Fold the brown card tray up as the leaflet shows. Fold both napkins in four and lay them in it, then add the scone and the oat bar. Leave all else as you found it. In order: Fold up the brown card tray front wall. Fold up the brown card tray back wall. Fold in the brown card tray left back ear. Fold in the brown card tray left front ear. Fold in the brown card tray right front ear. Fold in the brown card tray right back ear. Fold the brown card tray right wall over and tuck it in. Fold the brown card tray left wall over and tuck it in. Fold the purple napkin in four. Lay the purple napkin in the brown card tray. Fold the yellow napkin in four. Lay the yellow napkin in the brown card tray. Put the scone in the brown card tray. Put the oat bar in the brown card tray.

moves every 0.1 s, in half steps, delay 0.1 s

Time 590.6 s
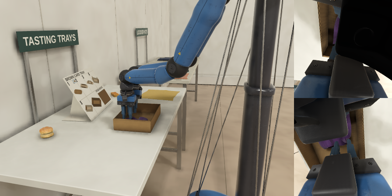C517 R477620580491597476403497524026e561545589 L472621559497600501597503478026e535543509

R534516486514502509500 L535514490508500510500
R526516490507502515500 L527514494505500515500
R516524497503502512500 L518524496503500512500
R504530501 L506532499
R498532502500500500500 L496532501
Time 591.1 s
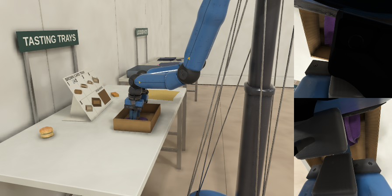C517 R483626577483597483404487525006e570548588 L479626557488599506597513478006e544548504

R496530501500500500509 L496530501500500500509
R498522500 L498522500
R502512498500500502519 L500512500500500502519
R498502500501500504500 L498502500501500504500
R496502501500500502511 L496502501500500502523
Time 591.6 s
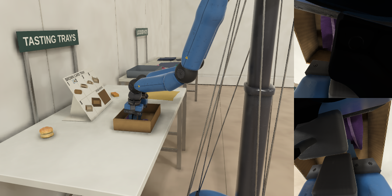C517 R482630578482597483404486525025e569548588 L477631558487599506597514478025e542547505

R492502502500500498500 L492504500500500498500
R490504502499500494510 L490504500499500494511
R486504503498498492500 L488504503499500494500
R489504505498498492500 L490504502499500494500
R488502503499500496500 L488504501499500494497
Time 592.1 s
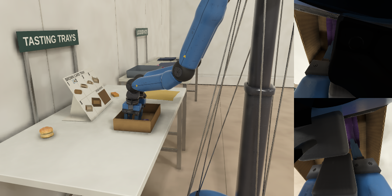C517 R480631578486597482403491524045e562545588 L475631558491599505597510478046e538545508

R488502503500500498500 L488504501499500496500
L492502502500500498496
hold
R498500500500500500500 L500502500500500500503
hold
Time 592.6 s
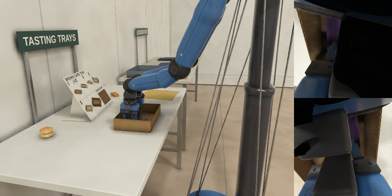C517 R478631579488598482403493525045e560544588 L474631559494600505597507478042e535544509

hold
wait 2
L500502498
hold
hold
R500502500497496486506 L502502500497500488506
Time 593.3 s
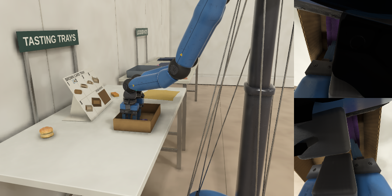C517 R478631579488598482403493525045e560544588 L473631559494600505597507478045e535544509

R502502500495494477516 L502502500495502477516
R502500500496496480500 L502502500495502479500
R504500499497498488527 L504500499497500486511
R510498498499498494500 L510500498
R514500497500500498519 L513500495500500500512
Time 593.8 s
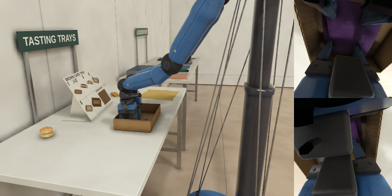C517 R479630578502598478403507521071e550539589 L474631558508600501597493477072e528539514

R514502497 L513502495
R514502497500500502511 L512502497500500502510
R512502497 L512502497
R514502497 L512502497
R514502497500502502500 L514502497500500502500
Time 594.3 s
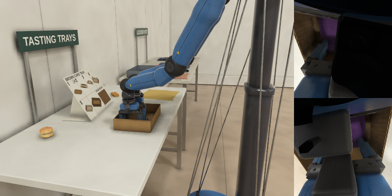C517 R482630578501598479402506521093e556542588 L477631558506600502597494477093e532542511

R514502497 L514502497
R510504498501500504500 L509502496501500504500
R503506497502500508500 L506504499501500506500
R502504498501502506500 L502504500501500506500
R500504500499502504500 L500504500
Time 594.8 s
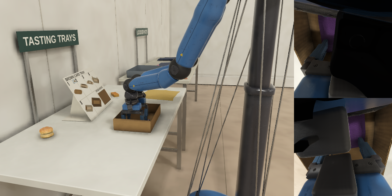C517 R484631577497598480402501522093e561545588 L480631557502600503597499477093e537544508

L500504500500498502500
R500504500
hold
hold
hold
R500494500 L500494500
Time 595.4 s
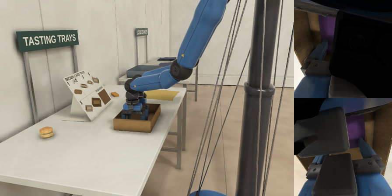C517 R484631577496598479403500523093e561545588 L480632557501600503597500478093e537544508

R500482500502500500497 L500482500500502500496
R500474500504502499500 L500472500
R500468500508504500490 L500464498500504500490
R500462502510506498500 L500454498498504500500
R503458503508506498482 L500448498498504500483
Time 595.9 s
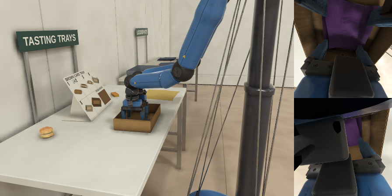C517 R484624578496599485403500525083e564546587 L479623557501600502597500475083e539546506

R504454509508504498500 L499444496498504500500
R508454519509504496493 L495444489498504500492
R512460528509504496500 L490452474498506500500
R518470537507504496492 L487466458498506500493
R519478541508504498500 L485484450
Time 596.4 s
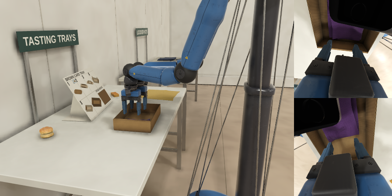C517 R487612584498600492404500529060e568548588 L478610551500600501596500470061e542547503

R517484541510504498500 L485496450498504500497
R516490535509504496500 L486500456498506500500
R515492530507504496500 L488500464
R508494519506504499500 L493502479
R501498506502502500497 L497500495500502500500
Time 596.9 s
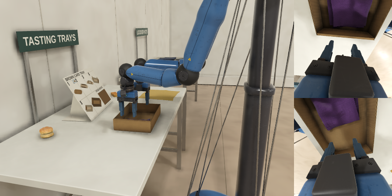C517 R491609593500600500406500533060e571549589 L474609541500600500595500468058e543548499

R500500500
hold
hold
hold
hold
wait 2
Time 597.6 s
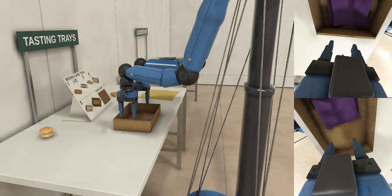C517 R491609593500600500406500533057e571549589 L474609541500600500594500467058e542548499

hold
B500499500
B500495500
B500490500
B500484500
B501479500
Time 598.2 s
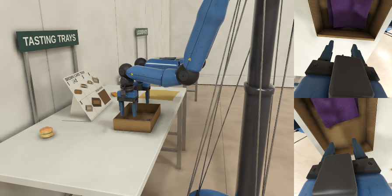C517 R492609596500600500406500533057e572549593 L475609544500600501594500467058e544548503

B501473500
B501468500
B501464500
B501460500
B501455500
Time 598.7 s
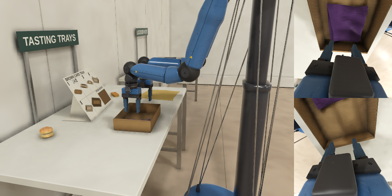C517 R497609614500600500406500533057e577549610 L480609562500600500594500467058e548548521

B502451500
B502448500
B502445500
B502442499
B502441499
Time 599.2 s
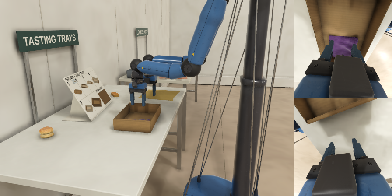C517 R505609643500600500406500533057e584549639 L488609591500600500594500467058e556548549

B501439500
B501438500
B502436500
B503436500
B502436500
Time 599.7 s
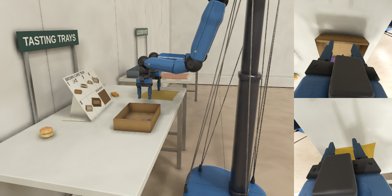C517 R514609676500600500406500533057e594549673 L497609624500600500594500467058e565548583

B502437500
B502438500
B502440500
L502500498 B501442500
B501444500
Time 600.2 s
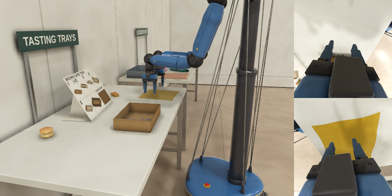C517 R523609709500600499406500533057e603549705 L506609657500600500594500467058e574548615

B502447499
B502450499
B501455500
B501459500
B501463500
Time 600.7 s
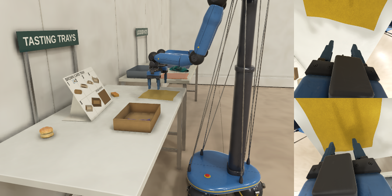C517 R530610733500600499406500534057e609549727 L513609682500600500594500467058e580548637

B501467500
B501472500
B501477500
R500500498 B501482500
B500488500
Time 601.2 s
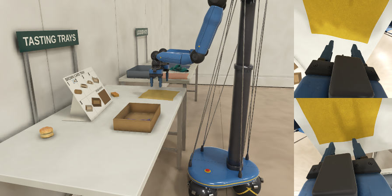C517 R534610750500600499406500534057e614549745 L517609698500600500594500467058e585548655

B500494500
hold
L499498496500500500500
L500500498
L500500500
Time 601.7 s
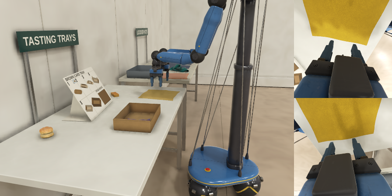C517 R534609750500600500406500534057e614549747 L517609698500600500594500467058e586548657

hold
hold
hold
hold
hold
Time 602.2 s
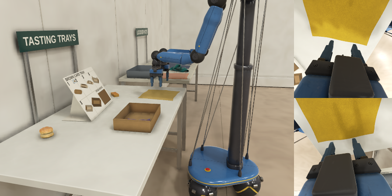C517 R534610751500600499406500534057e614549747 L517609699500600500594500467058e586548657

R500516500 L498516500
R501534504 L498534502
R499546506 L497546503
R499552506 L497554503
R499556504 L496556501
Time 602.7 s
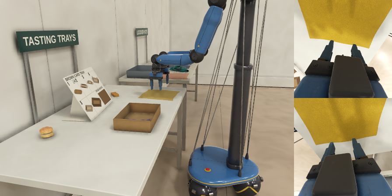C517 R534619752500600499406500533057e613548747 L517619699500600500594500467058e584548658

R499554504 L496554501
R501548504 L496548501
R500540502 L498540500
R500528502 L498526500
R500518502 L500518500
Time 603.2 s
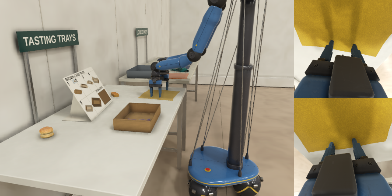C517 R534632752500600499406500533057e610547747 L516631699500600500594500467058e580546660

R500510500 L502512500
R500506500 L502506500
R502504500502498500500 L500504500500498500497
L500504500500498500490
R500504500500500500500 L500504500500500500490
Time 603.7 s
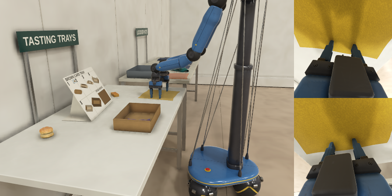C517 R534633752500600501406500533057e609547747 L516633699500600500594500467058e579545661

L500504502500500500490
L500504502500500500505
L500504500502500500509
hold
L502504500500500500500
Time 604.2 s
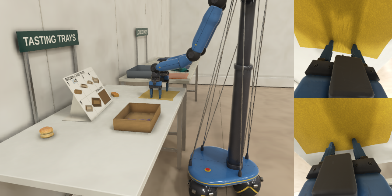C517 R534633752500600500406500533057e609547747 L516633700500600500594500467059e579546661

hold
hold
hold
hold
R500504500500500500490 L500504498500500500490
R500504500500500500490 L500504498500500500490
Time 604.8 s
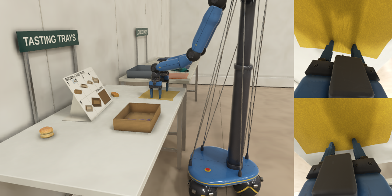C517 R534633752500600500406500533057e609547747 L516633699500600500594500467048e579546661

R500504500500500500490 L500504500
hold
hold
hold
R500504500500500500491 L500504500500500500491
hold
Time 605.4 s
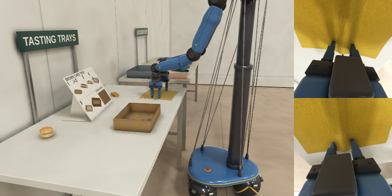C517 R534633752500600501406500533039e609547747 L516633699500600500594500467048e579546661

R500504500500500500503
hold
hold
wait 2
L500504500500500500503
R502504500498500500490 L500504500500500500493
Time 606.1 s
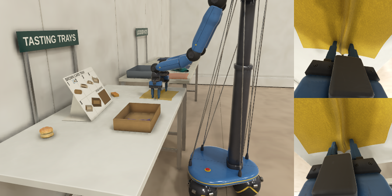C517 R534633752500600501406500533042e609547747 L516633700500600500594500467039e579546661

R502504500498500500490
R502504500500500500490
L500504500502500500490
L500504500502500500490
R500504500
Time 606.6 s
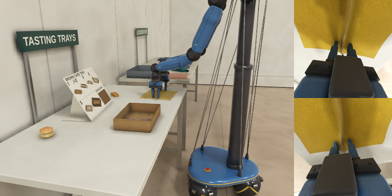C517 R534633752500600500406500533032e609547747 L516633700500600500594500467032e579546661

R500504500500500500490 L500504498500500500490
R500504500500500500490 L500504498500500500490
R500504500500500500504 L500504500500500500490
hold
L500504500500500500497
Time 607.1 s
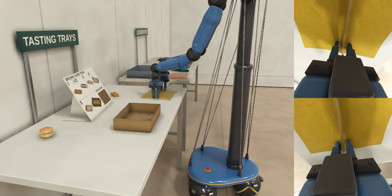C517 R534633752500600500406500533026e609547747 L516633700500600500594500467022e579546661

L500504500500500500504
hold
hold
R500504500500500500490 L502504498500500500490
R500504500500500500490 L502504498500500500490
R502504500500500500490 L502504500500500498490
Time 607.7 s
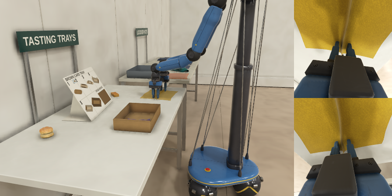C517 R534633752500600501406500533026e609547747 L516633699499600500594501467026e580546661

hold
L500504500500500500490
hold
R500504500 L502504500500500500503
R500504500500500500492 L500504498500500500494
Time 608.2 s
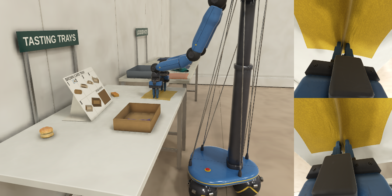C517 R534633752500600501406500533016e609547747 L516633700500600500594500467015e579546661

R500504500500500500492
R500504500498500500492 L500504500500500500494
hold
R500504500500500500503
hold
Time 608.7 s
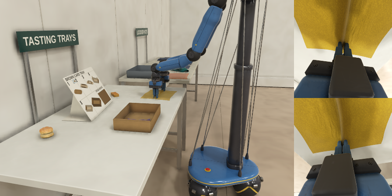C517 R534633752500600500406500533007e609547747 L516633700499600500594500467009e580546661

hold
R500504500500500500495 L500504500502500498495
R500504500500500498495
R500504500500500498495 L502504498500500500500
R500504500500500500495
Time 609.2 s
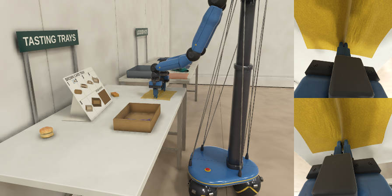C517 R534633752500600500406500533002e609547747 L516633700500600500594500467002e579546661

hold
hold
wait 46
R502496500 L500496500
R502490500 L500490500
R500480500500502500500 L498480502
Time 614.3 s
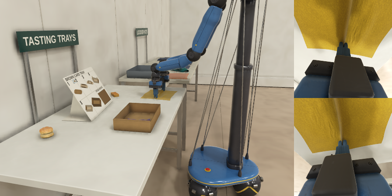C517 R534632752500600500406500533002e610547747 L516632700500600500594500467002e580546660

R502474502500504500500 L497474503500504500500
R507466503500508500500 L490466508500510500500
R507460505500514502500 L481458515500514500500
R508454506500522502500 L470452523500520502500
R510450506500528500500 L464450531500526502500
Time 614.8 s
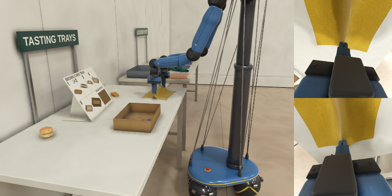C517 R536622753499600501410499543002e615549747 L511622703499600500590501457002e578545662

R508448508500530502500 L457448538500530502500
R508450508500532502500 L454448543500532502500
R508452508502534502500 L453450547502534502500
R506454507502534502500 L454452549502534502500
R503458505502534500500 L456456551502534502500
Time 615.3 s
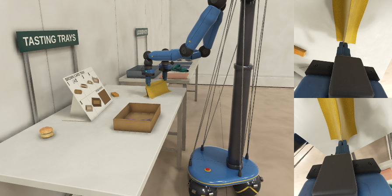C517 R538608755497600502428496569002e619550747 L499608715498600502573503431002e566537670

R501462504502532500500 L458460552502534502500
R500468502502530502500 L463468547502530502500
R502476500500528502500 L470474541502526502500
R502482498500522500500 L477482534500522502500
R501488496500516500500 L483486526500518502500
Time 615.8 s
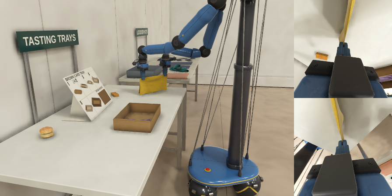C517 R538600756497600504449495586002e619550747 L490600727498600504551505414002e555524680

R501494496500510500500 L491492514500510502500
hold
hold
hold
hold
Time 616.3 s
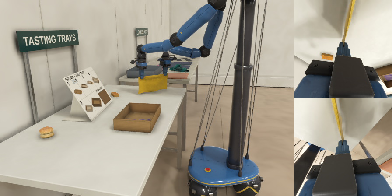C517 R538599755498600504453495588002e619550747 L488599729497600504547505412002e554522682

hold
hold
hold
hold
hold
R502504498 L503504495
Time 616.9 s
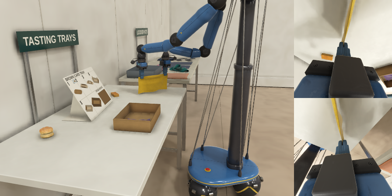C517 R538599755498600504453495588002e619550747 L488599729497600504547505412002e554522682

R505510493 L505510493
R509514486502500502500 L509514486502502500500
R512518479505500503500 L511518477504502501500
R516522470507500503500 L516524470507500503500
R520524463507500505500 L519526465507500505500
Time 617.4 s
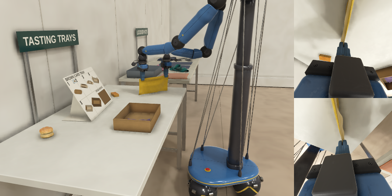C517 R540604751496600507453492588002e622551745 L491604724497600507547508412002e558529676

R522528460510500506500 L520528461510500506500
R522532460512500506500 L522532460512500508500
R522536460514500507500 L524536460514500507500
R523538458514500509500 L523538458516500509500
R523538456514500509500 L523538456516500509500
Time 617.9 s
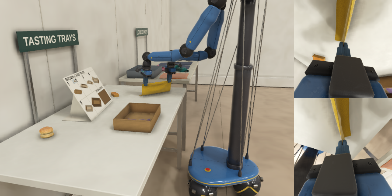C517 R546613739490598519454478586002e631552743 L497613713490598519546522414002e572542663

R523538456516500509500 L523540456516500509500
R523538458518500508500 L521540458516500509500
R522538460519500510500 L522538460519500510500
R519534465517500511500 L520534463519500510500
R517532467514500509500 L517532467516500509500
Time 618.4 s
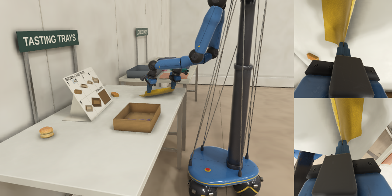C517 R552624728481592535457460581002e634552741 L503624702482592535543539419002e585549652

R516530472514500507500 L514530472514500509500
R513526477512500506500 L511528477512498508500
R509520484507500505500 L509522484509500504500
R506516488505500503500 L506516488505500503500
hold
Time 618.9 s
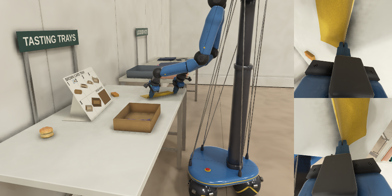C517 R555630722476586544460450576002e632552739 L506630696477587544541550423002e591551648

R502502500 L502502498
hold
hold
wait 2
R500498500500500500516 L500498500502500500516
R500494500500500500520 L500494500502500500518
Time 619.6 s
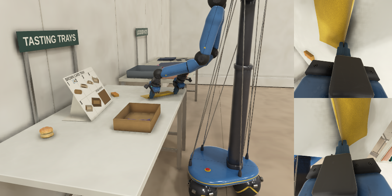C517 R556631722476586544460450576002e632552739 L506631696476587544541550423002e591551648

R503486495 L503484495
R506478490500498498500 L506476490500498500500
R506478492499490496500 L504478491499486494500
R505484495499480494500 L503480493498474490500
R503488497498476492500 L501480496497470488500
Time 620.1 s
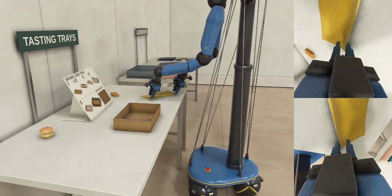C517 R557626721476587542454451574022e634552740 L507626694476587542548548427020e595551647

R504488499498476490504 L503480497499468488500
R504486499498476490500 L511480502499466488500
R504484499496474493503 L518484506497468486495
R502484502496476493500 L521488512497468486500
R499486506498476492503 L524492517499468488490
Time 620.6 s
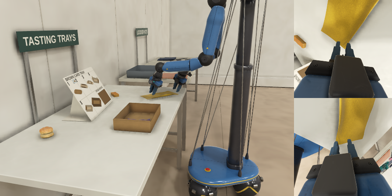C517 R558622720474590534434458562029e639553744 L510621695475591532573540445020e598552647

R496490511498476492500 L527496519499468488500
R493492516498476492504 L529500518499468486500
R491494516498476490500 L527500521499468488500
R492496518498476490503 L527502521497468488490
R492498518496476493500 L528502523497468486500
